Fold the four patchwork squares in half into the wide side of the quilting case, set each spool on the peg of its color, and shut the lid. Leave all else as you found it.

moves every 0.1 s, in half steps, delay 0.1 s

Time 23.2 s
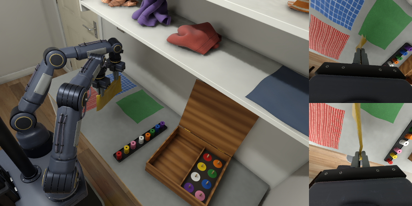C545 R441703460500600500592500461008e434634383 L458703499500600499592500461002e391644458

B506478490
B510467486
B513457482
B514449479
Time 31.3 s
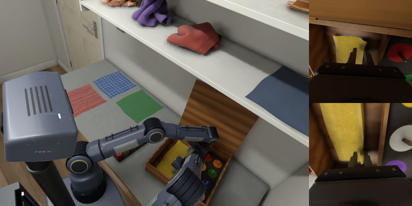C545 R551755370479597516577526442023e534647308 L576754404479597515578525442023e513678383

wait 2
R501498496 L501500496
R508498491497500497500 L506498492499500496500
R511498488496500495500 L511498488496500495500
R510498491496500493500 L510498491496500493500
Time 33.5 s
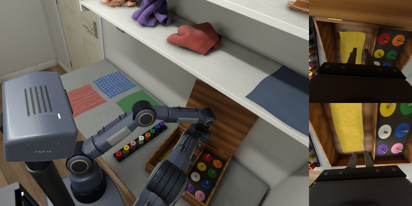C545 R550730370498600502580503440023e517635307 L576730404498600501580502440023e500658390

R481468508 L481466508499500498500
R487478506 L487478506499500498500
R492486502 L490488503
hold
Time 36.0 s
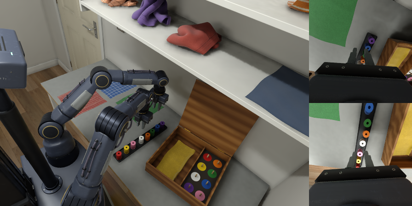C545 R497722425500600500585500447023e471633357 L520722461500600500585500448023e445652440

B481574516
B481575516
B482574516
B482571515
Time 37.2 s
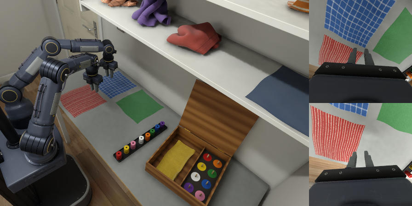C545 R422722492500600500591500458023e405633421 L440722530500600499591500459023e369652499

B492532507
L501498496 B494526506
B496519504
B497512502
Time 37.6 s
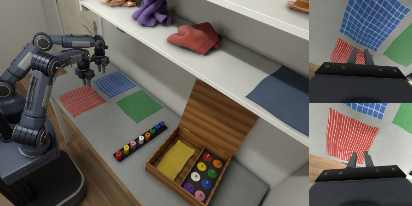C545 R409722502500600500592500460023e393633431 L426722541500600499592500461023e356652509

hold
hold
hold
hold
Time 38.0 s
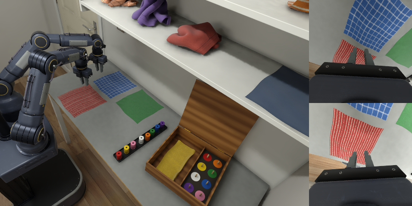C545 R406722504500600500592500460023e390633433 L423722543500600499592500461023e353652510

hold
hold
hold
R499498496500498500521 L495498497500498500521
R500498494500494500500 L491498497500494500500
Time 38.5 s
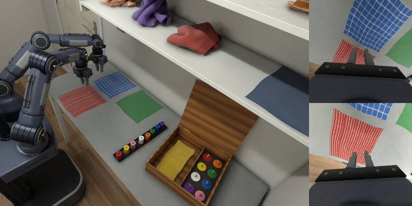C545 R406722504500600500592500460023e390633433 L423722543500600500592500461023e353652510

R501500489500488500500 L484500496500488500500
R500502485500484500500 L477502494500484500500
R501506481500478500500 L468504491500478500500
R501510477500472500500 L463508488500472500500
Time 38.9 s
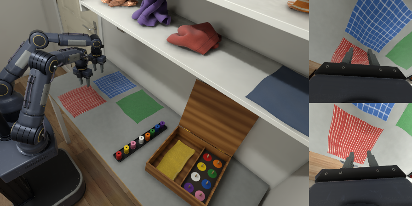C545 R406723502500600500595500467044e391633431 L420722543500600499595500468044e350650510

R503514476500468500500 L456514486500468500500
R505520476500464500500 L452518485500464500500
R504524478500464500500 L451522483500464500500
R504526478502466499500 L453526481500464500500
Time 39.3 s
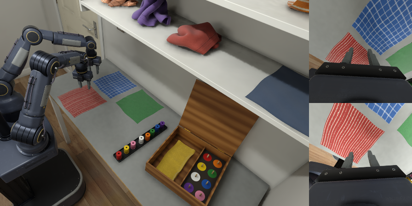C545 R407726498500600500599500489044e394632429 L412726540500600499599500490044e344643508

R505528480500464500500 L452528479500464500500
R505528482500464500500 L451528477500464500500
R504530484500464500500 L451528475500464500500
R504530484500464500500 L451530475500464500500
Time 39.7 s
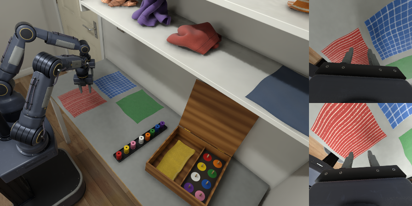C545 R408732494500600500599500515044e397633427 L402731536501600500599500516044e338638506

R502528487500464500500 L452528472500466500500
R503528489500466500500 L454528472500466500500
R502528491502466499500 L454528470501464502500
R502530491500466500500 L455528467500464500500
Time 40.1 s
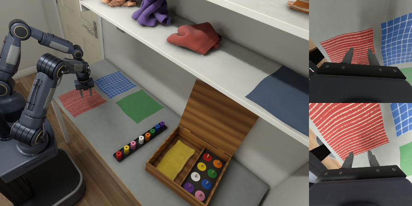C545 R409738491500600500592500540044e401635428 L392738531501600500592499540044e334634503

R500528494500468500500 L459528468500468500500
R501528496500472500500 L465528473500472500500
R499526498502476499500 L472528477500478500500
R499524498500484500500 L478524483500484500500
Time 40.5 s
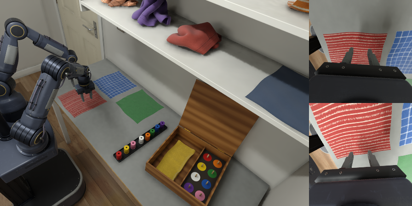C545 R410744490500600500580500560044e404637429 L384744525501600500579500561044e332632500

R499522498500490500500 L486520487500490500500
R499516498 L492516494
R498510499 L497510497
R498506499 L499504498
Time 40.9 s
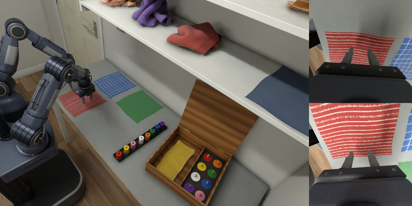C545 R410749490499600500575500567044e405639431 L381749522501600500574500567044e333632499

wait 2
R499498498
hold
L498500499
R499504498 L498506499
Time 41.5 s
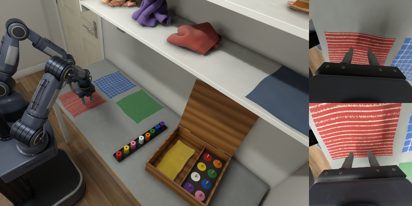C545 R410750490500600500575500566044e406639431 L381750522501600500574500567044e334632499

R498510499 L498512499
R498520499 L498518501
R498524499 L498524501
R498526501 L498528499
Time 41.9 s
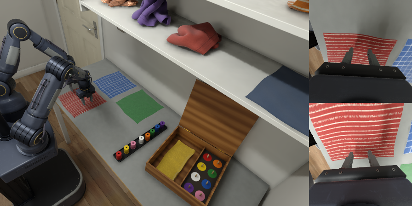C545 R409753490500600500575500566044e406640433 L381753523501600500574500567044e335633500

R498524499 L498526499
R498522499 L498522499
R498516499 L498516501
hold
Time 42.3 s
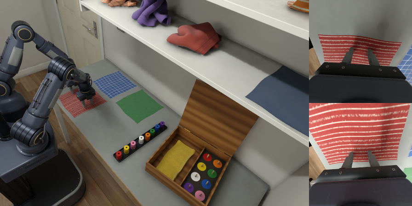C545 R409758491500600500575500566044e406643436 L381758523501600500574500567044e338636501

hold
hold
hold
R498502501 L499502498
R500504500 L499504498
